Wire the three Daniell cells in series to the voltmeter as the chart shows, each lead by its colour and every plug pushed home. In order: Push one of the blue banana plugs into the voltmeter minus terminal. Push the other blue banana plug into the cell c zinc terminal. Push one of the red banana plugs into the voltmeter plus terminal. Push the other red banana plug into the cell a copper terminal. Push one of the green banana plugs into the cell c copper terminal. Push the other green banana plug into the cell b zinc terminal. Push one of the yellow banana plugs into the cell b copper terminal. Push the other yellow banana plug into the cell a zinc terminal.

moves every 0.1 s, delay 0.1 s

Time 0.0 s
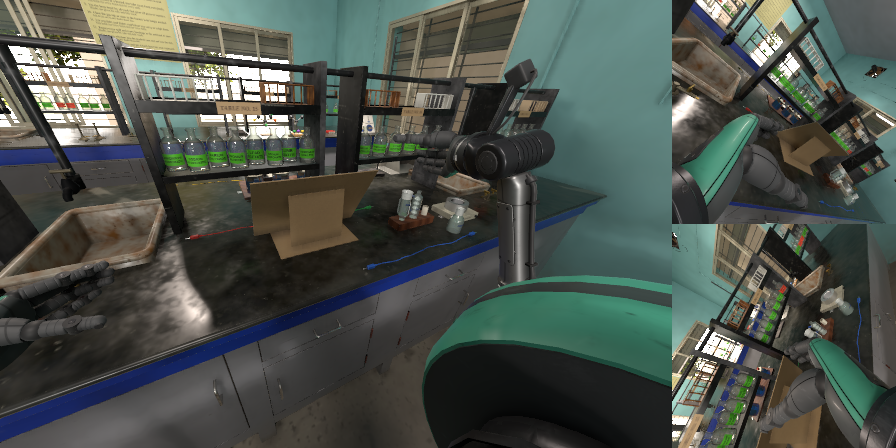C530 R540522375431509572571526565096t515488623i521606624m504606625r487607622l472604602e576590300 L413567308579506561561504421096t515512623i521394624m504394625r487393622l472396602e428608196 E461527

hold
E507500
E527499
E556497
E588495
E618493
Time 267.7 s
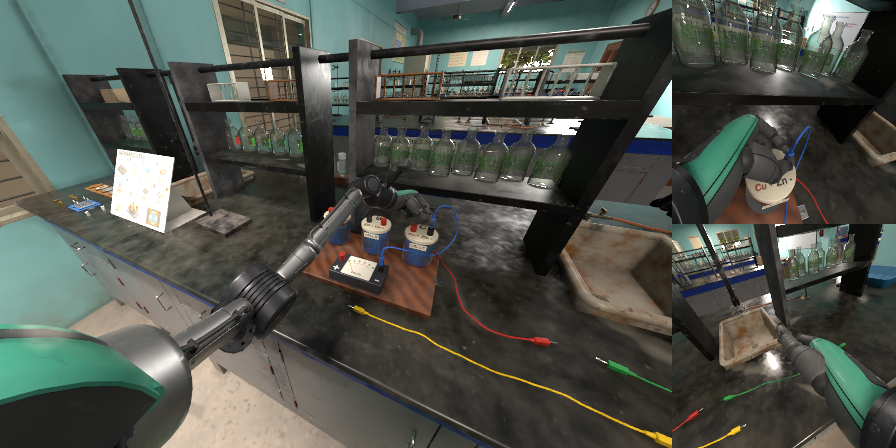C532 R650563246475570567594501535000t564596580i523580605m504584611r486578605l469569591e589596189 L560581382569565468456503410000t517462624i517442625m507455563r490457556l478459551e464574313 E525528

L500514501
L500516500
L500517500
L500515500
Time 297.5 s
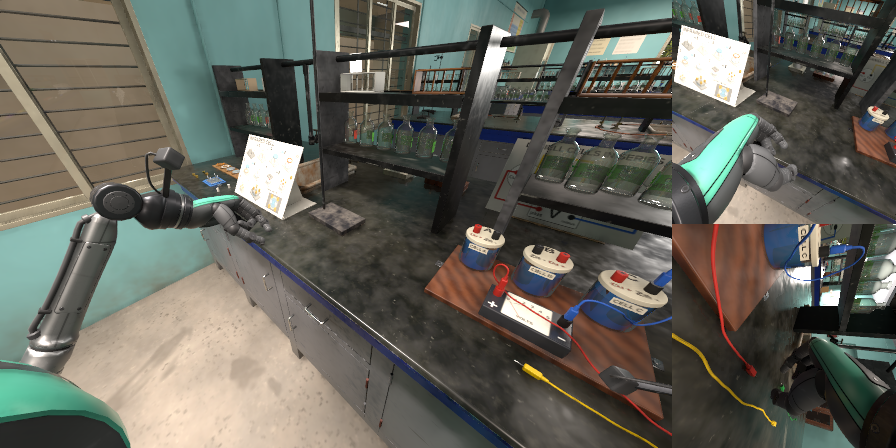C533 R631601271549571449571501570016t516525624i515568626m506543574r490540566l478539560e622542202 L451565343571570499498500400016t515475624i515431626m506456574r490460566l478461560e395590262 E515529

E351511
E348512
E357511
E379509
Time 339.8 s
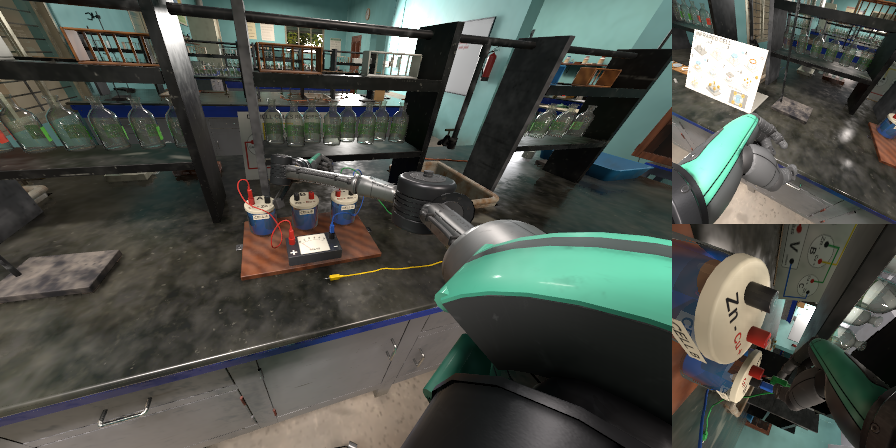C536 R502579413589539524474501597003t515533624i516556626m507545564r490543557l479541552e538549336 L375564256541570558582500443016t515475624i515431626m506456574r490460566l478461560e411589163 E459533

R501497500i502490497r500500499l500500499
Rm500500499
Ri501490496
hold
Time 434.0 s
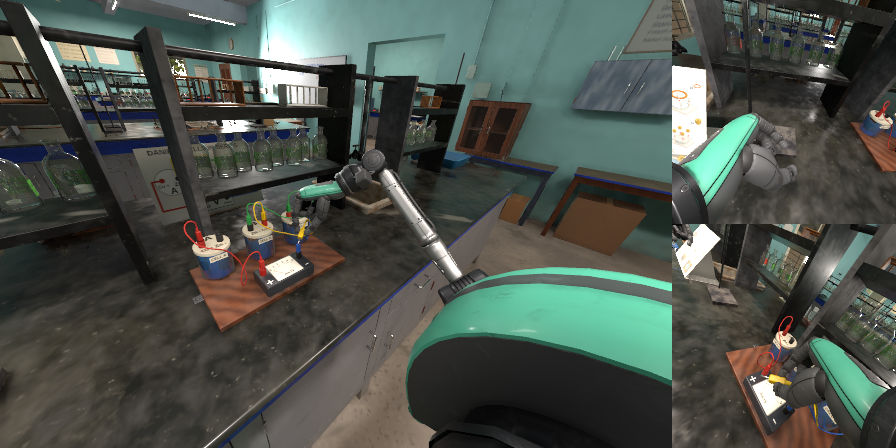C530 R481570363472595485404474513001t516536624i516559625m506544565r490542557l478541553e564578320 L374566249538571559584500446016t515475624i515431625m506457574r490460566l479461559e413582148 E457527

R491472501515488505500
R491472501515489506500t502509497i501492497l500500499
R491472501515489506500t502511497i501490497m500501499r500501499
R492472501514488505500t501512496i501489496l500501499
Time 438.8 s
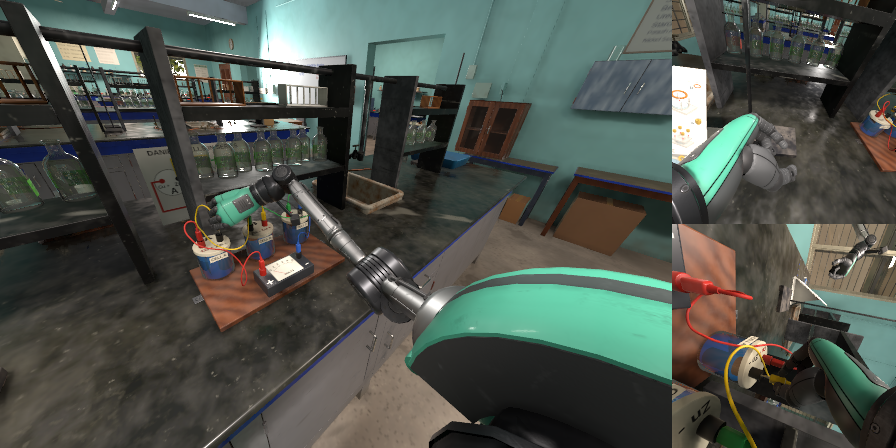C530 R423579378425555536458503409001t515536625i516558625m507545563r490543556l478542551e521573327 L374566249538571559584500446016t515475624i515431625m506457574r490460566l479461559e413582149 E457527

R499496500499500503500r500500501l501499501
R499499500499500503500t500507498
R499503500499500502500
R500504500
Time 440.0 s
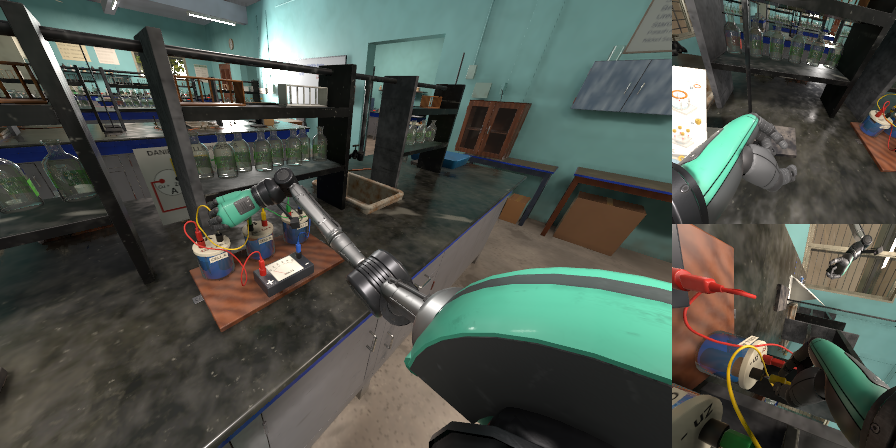C530 R423580378423553535458500409001t515536624i516559626m507545564r490543557l479541552e521574326 L374566249538571559584500446016t515475624i515431625m506457574r490460566l479461559e413582149 E457527

R501500500t502515495m500500499r500500499l500500499
R501501500l500501499
R501502500
R501504500
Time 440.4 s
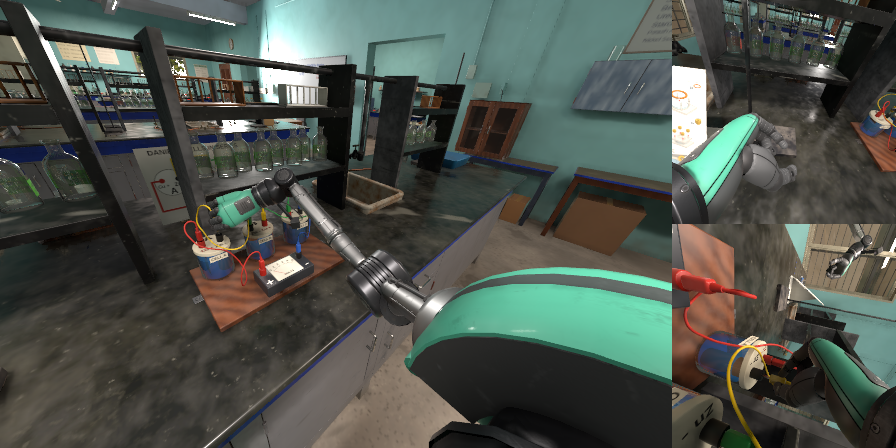C530 R423580378423553535458500409000t516536624i516558625m507545563r490543557l478541551e521574326 L374566249538571559584500446016t515475624i515431625m506457574r490460566l479461559e413582149 E457527

R501505501t503516494i503485494
R500507501t503519493i503482493
R500508501t504523491i504478490
Rt504526489i505474488
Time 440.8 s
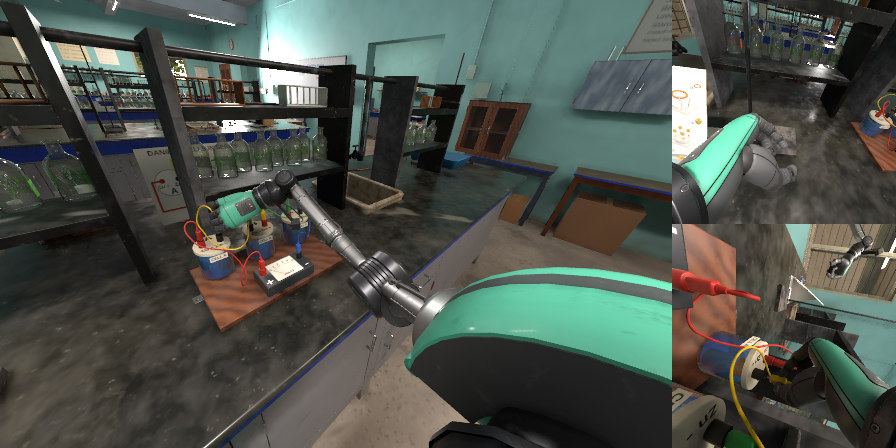C530 R423581378423553535458500409000t515537624i516558625m507545563r490543556l478542551e521575326 L374566249538571559584500446016t515475624i515431625m506457574r490460566l479461559e412582149 E457527

R500504501t505528487i506472486
Rt506531485i506469483r500501499
R500504501
Rt505529486i506470484
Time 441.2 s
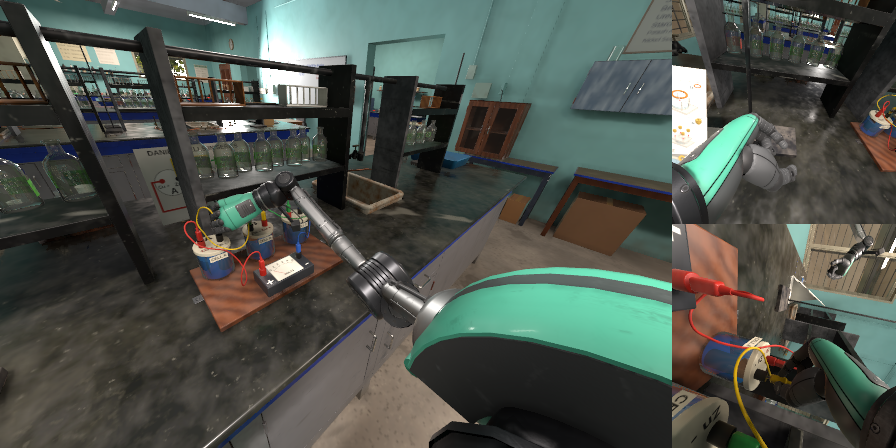C530 R423582378423553535458499409000t515537624i516558625m507545563r490543556l478542551e522575326 L374566249538571559584500446016t515475624i515431625m506457574r490460566l479461559e412582149 E457527

Rt503515495i503485494
R499502500t500499500i500500501r500499500
Rt500499500i500501500
R499501500t500498500i499501500
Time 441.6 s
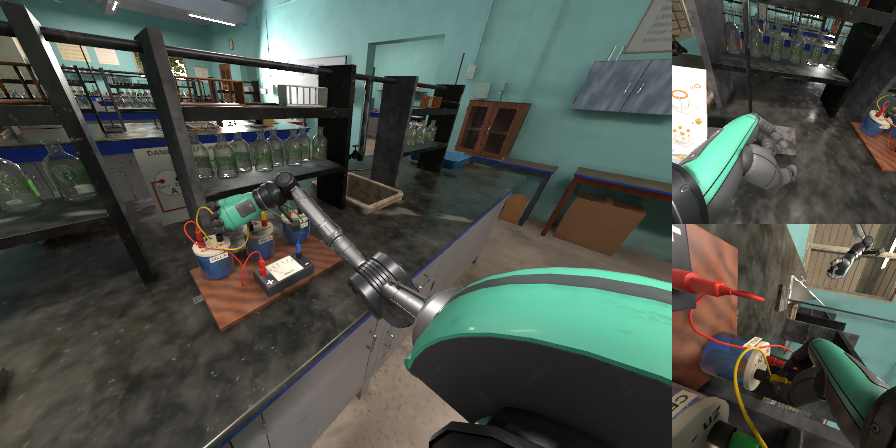C530 R423582378423553535458499409000t515537624i516559625m507545563r490543556l478542551e522575326 L374566249538571559584500446016t515475624i515431625m506457574r490460566l479461559e412582149 E457527

R499497500i500501499
R498491501
R498486501
R498485501
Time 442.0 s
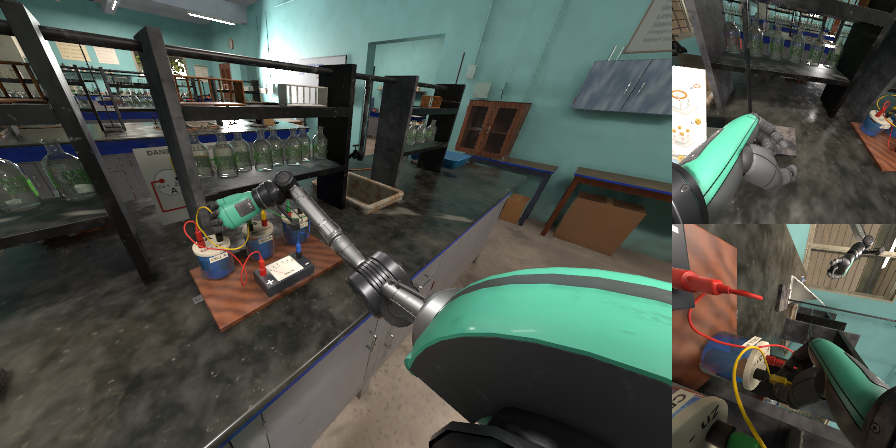C530 R423581378423553535458499409004t515534624i516561625m507545563r490542556l478542551e521575326 L374566249538571559584500446016t515475624i515431625m506457574r490460566l479461559e413582148 E457527

R498489501
Rt500498500m500499503r500499502l500499502
Rm500498504r500498506
Rt501500500i499501500m500499507l501498506
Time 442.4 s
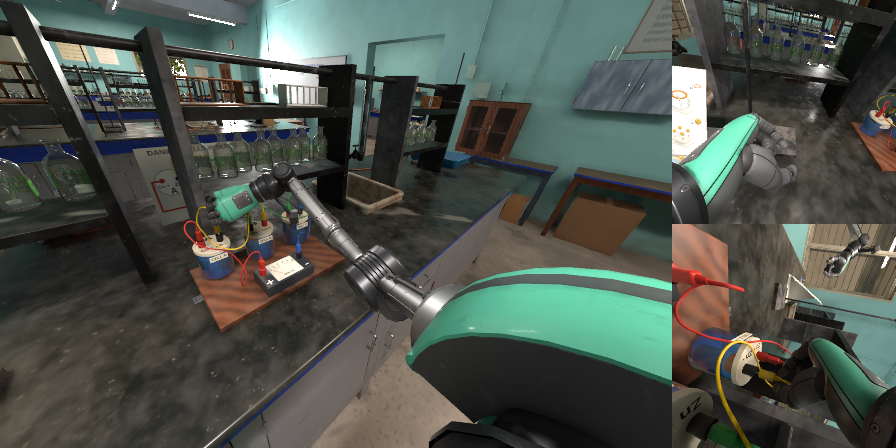C530 R422576379423553535458500409004t515534624i516561625m507545564r490542556l478542551e520572327 L374566249538571559584500446016t515475624i515431625m506457574r490460566l479461559e413582149 E457527

Rt500505500i500497500m499500509r500499508l501498507
hold
Rt500504500
Rt500504500i500496500m500500501
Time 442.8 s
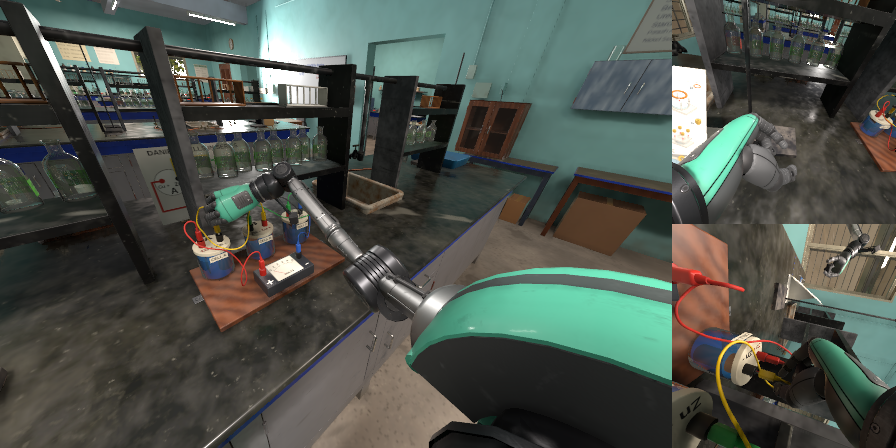C530 R422576379423553535458500409000t515537624i516559625m506543573r490540565l479539559e520572327 L374566249538571559584500446016t515475624i515431625m506457574r490460566l479461559e413582149 E457527

Rt500504500
Rt500501500i500496500
Rt501505499i501496499m500500499r500500499
Rt501509497i501492497m500500497r500500497l500500498
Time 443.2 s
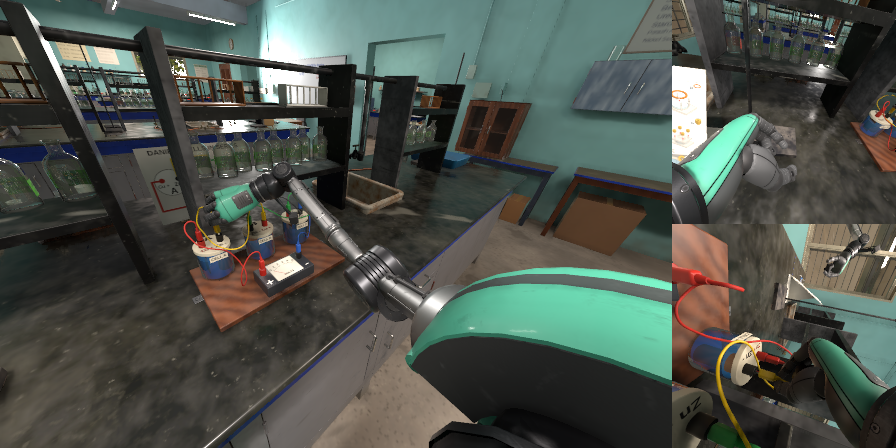C530 R422576379423553535458500409000t515539625i516557626m506543574r490540566l479539560e520572327 L374566249538571559584500446016t515475624i515431625m506457574r490460566l479461559e413582149 E457527

Ri501492497
Rm500500497r500500497l501500497
Rm500500497r500500497
Rm500500497r500500497l501501498
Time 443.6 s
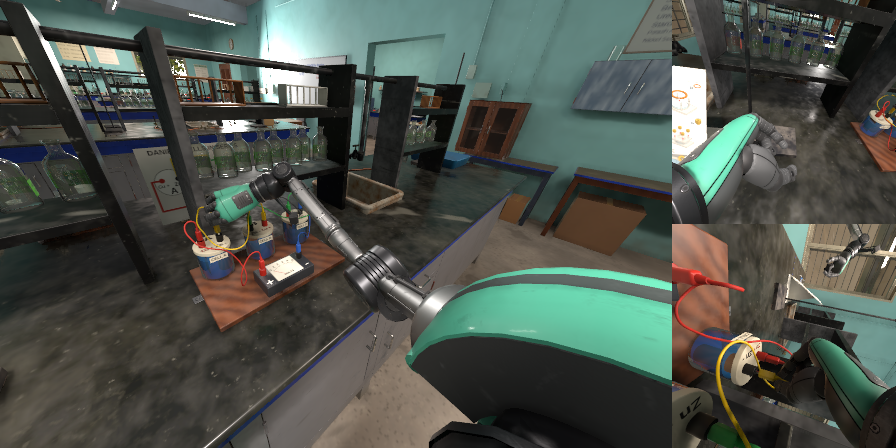C530 R422576379423553535458500409000t515540624i516556625m506544571r490540563l479539557e520572327 L374566249538571559584500446016t515475624i515431625m506457574r490460566l479461559e413582149 E457527

Rm500500497r500500497l500500498
Rt501510497i502490497m500500497l500500498
R500501500t502515495i503485495m500500497r500501498l500500498
R500502501t502517494i503484494m500500497r499501498l500501498
R500505501m500500497l500501498
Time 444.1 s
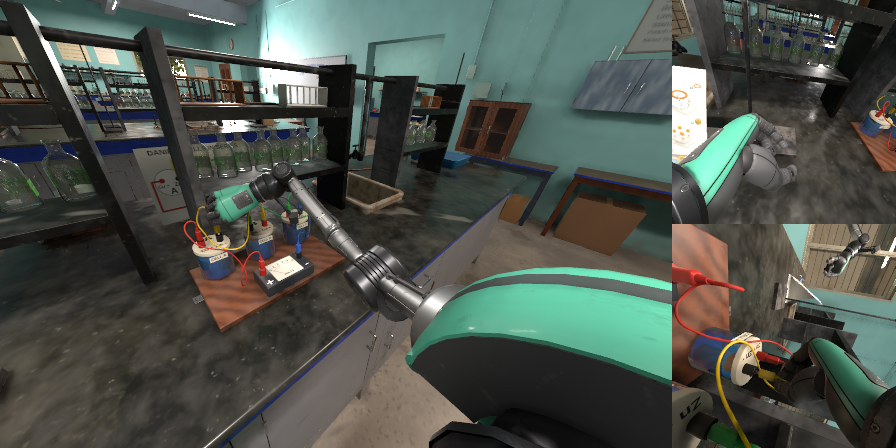C530 R422576379423553535458500409000t515540624i517556626m506544567r491540559l479540554e520572327 L374566249538571559584500446016t515475624i515431625m506457574r490460566l479461559e413582149 E457527

R500507502m500501498r500501498
R500509502m500501498l500501499
R500511502
R500512502i502483493r499501499l500501499
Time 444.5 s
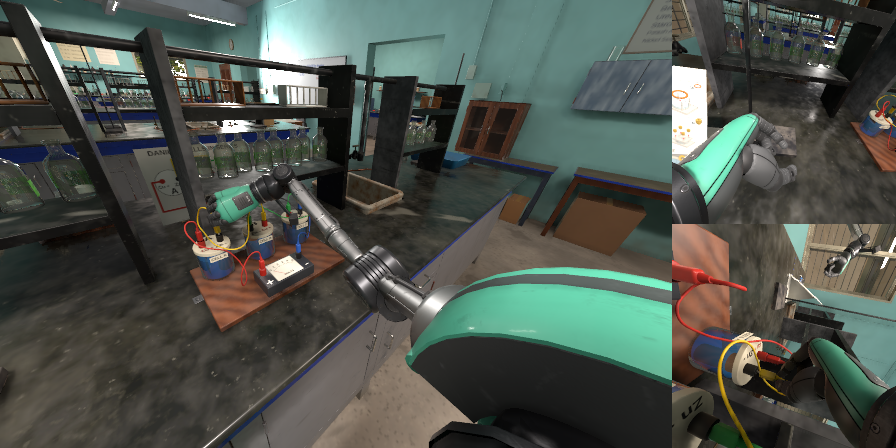C530 R422577380422552535458499409000t513541624i517556626m506545564r490541557l479541552e520573327 L374566249538571559584500446016t515475624i515431625m506457574r490460566l479461559e412582149 E457527

R500513503
R500515503
R500516503
R500516503
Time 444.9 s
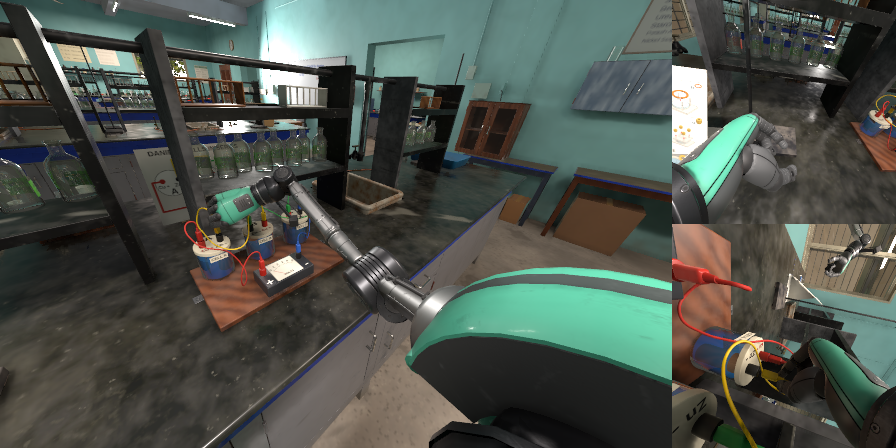C530 R421578380422551536458499409000t511542624i516557626m506545563r490542556l478542551e519573328 L374566249538571560584500446016t515475624i515431625m506457574r490460566l479461559e412582149 E457527

hold
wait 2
R499516503
R499516502
R499516501
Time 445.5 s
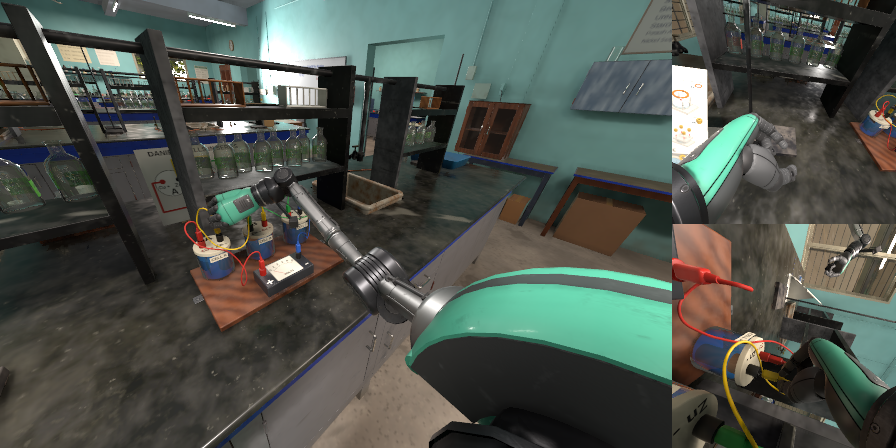C530 R421578380422551536458499409000t511542624i516557626m506545563r490542556l478542551e519573328 L374566249538571560584500446016t515475624i515431625m506457574r490460566l479461559e412582149 E457527

hold
hold
R499516502
hold
hold
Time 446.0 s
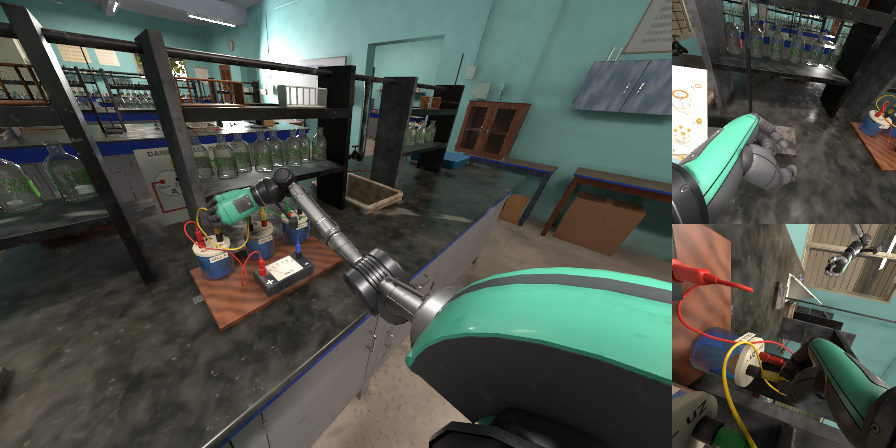C530 R421578380422551536458499409000t511542624i516557626m506545563r490542556l478542551e519574327 L374566249538571560584500446016t515475624i515431625m506457574r490460566l479461559e412582149 E457527

hold
hold
hold
R500516503
R500516504
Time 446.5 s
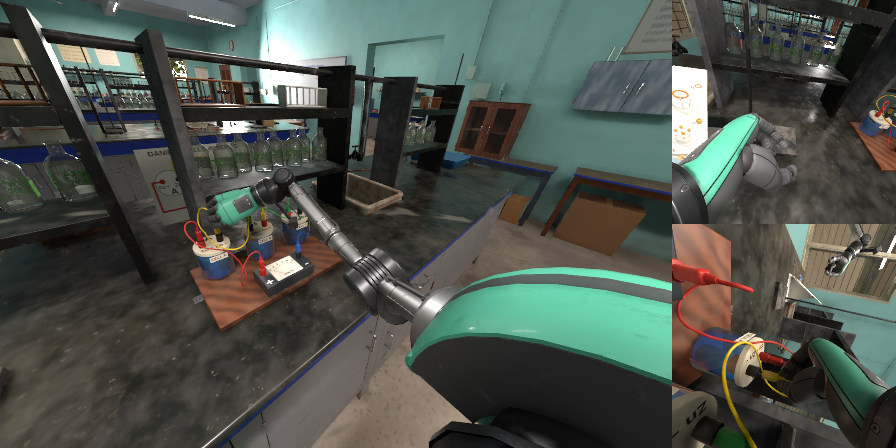C530 R421578380422551536458499409000t511542624i516557626m506545563r490542556l478542551e519574327 L374566249538571560584500446016t515475624i515431625m506457574r490460566l479461559e412582149 E457527

R501516505
hold
hold
R500516504
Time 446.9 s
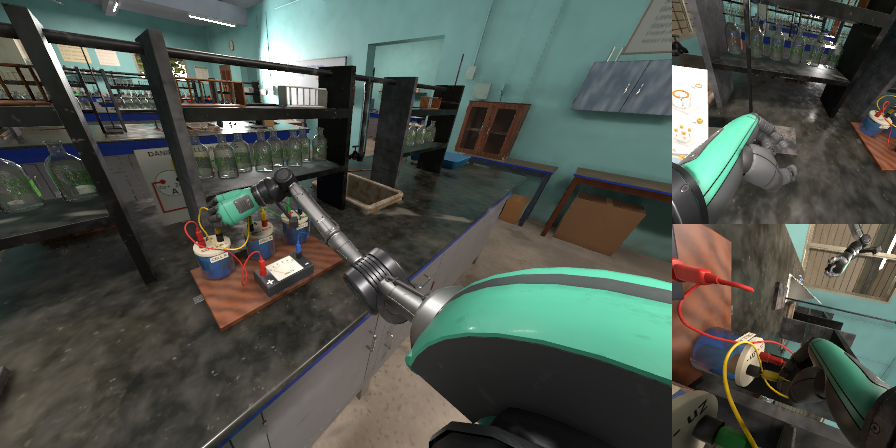C530 R421579380422551535458499409000t511542624i516557626m506545563r490542556l478542551e519573328 L374566249538571560584500446016t515475624i515431625m506457574r490460566l479461559e412582150 E457527

R500516504
hold
hold
hold
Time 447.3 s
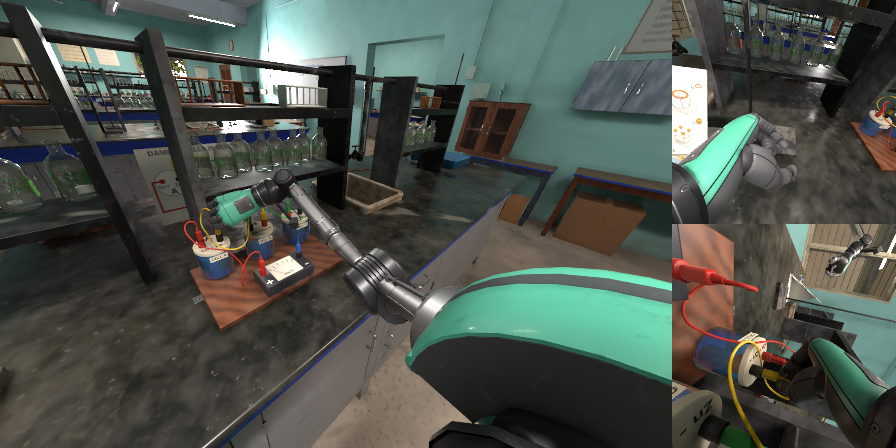C530 R422580380422551535458499409000t512542624i516557626m506545563r490542556l478542551e519573327 L374566249538571560584500446016t515475624i515431625m506457574r490460566l479461559e412582149 E457527

R500509503
R500505503i503483494r500501500
R500503503t504508497i502490496m500500502r500500502l500499501
R500502503t503494500i500502499m500498504r500499504l501498505
R500502502t502484500i499510499m500499507r500499506
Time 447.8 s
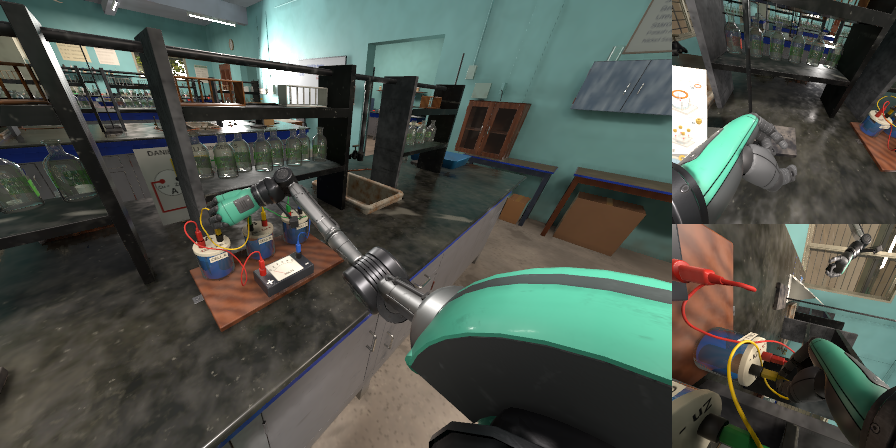C530 R422579380422552535458499409000t513542624i516557626m506545563r490543557l478542551e519573327 L374566249538571559584500446016t515475624i515431625m506457574r490460566l479461559e412582149 E457527

Rt502483501i499511500r500499504l501499506
Ri499511500m500500503l500499504
Rt500496500i500504500m500500502r500500502
Rm500500502r500500502l500500502
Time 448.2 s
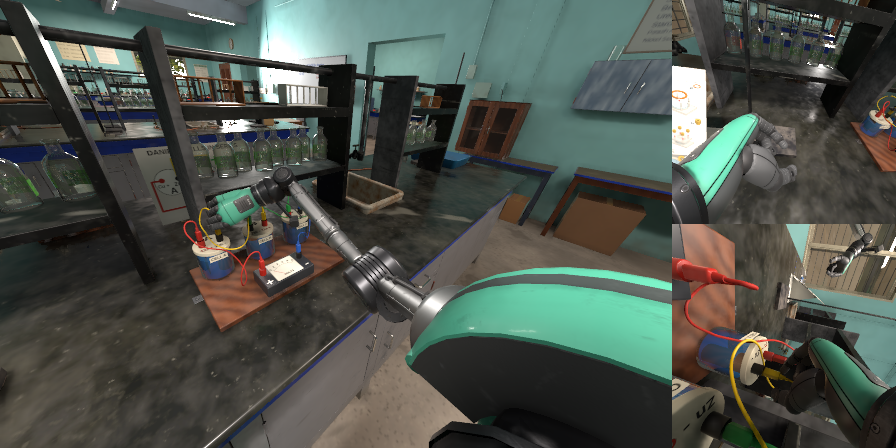C530 R422580380423553535458499409016t515526625i515568625m506544570r490541562l479539558e519573327 L374566249538571559584500446016t515475624i515431625m506457574r490460566l479461559e413582148 E457527

Ri500498500m500500502r500500502
Rm500500502r500500502
R505495498m500500502
R513488494r500499501
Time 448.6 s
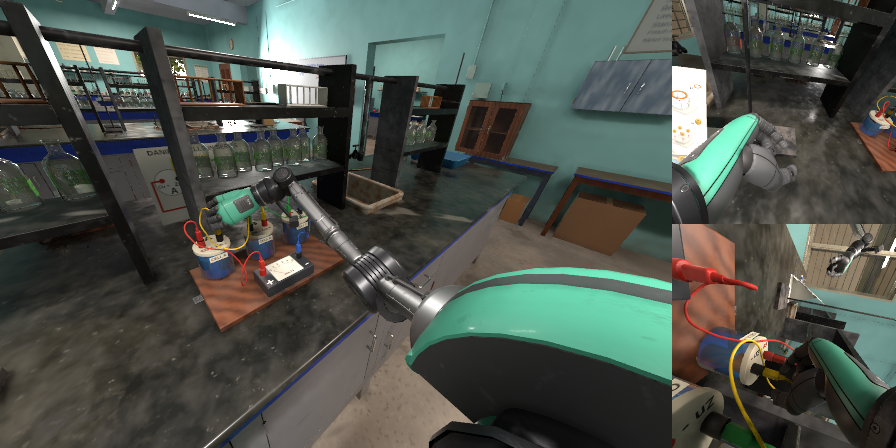C530 R422580380423553535458500409016t515525624i515569625m506543572r490541565l478539560e519573327 L374566249538571559584500446016t515475624i515431625m506457574r490460566l479461559e413582149 E457527

R521479491499501500500
R526473488498501500500
R528466487494504500500
R527464487489507500500
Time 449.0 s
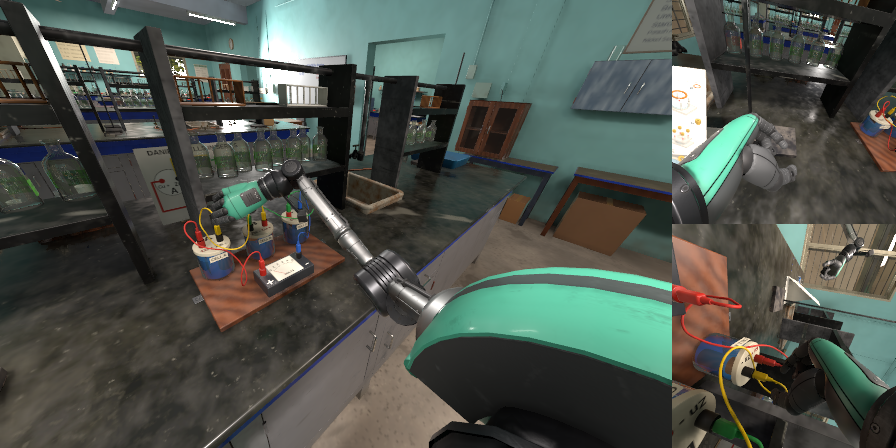C530 R429572377424554536457499410016t515525624i515568625m506543574r490540566l478539560e526575327 L374566249538571559584500446016t515475624i515431625m506457574r490460566l479461559e413582149 E457527

R524467489485510500500
R520476491484511500500
R516485492483511500500
R515489494483511500500
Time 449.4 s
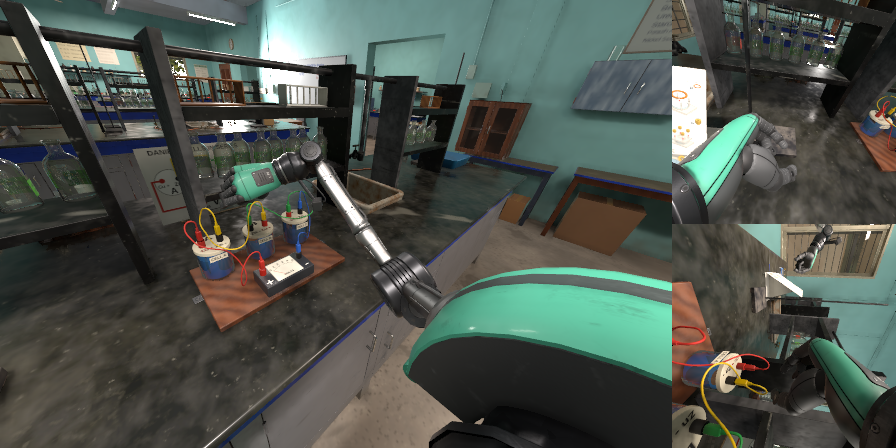C530 R439560372428560535446483418016t515525624i515568625m506543574r490540566l478539560e534576327 L374566249538571559584500446016t515475624i515431625m506457574r490460566l479461559e413582149 E457527

R514492494483511500500
R514493494484511500500
R514494494484512500500
R514495494484512500500
